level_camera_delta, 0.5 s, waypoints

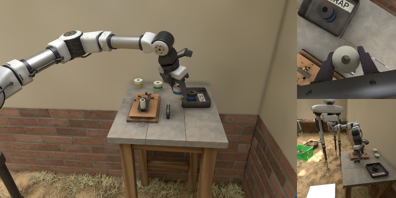R 113 383 779, 31 92 24, 63 -1 -77, 45. Camera 496, -1 47 88, 100 3 0

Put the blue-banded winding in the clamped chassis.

R375501525500471501490
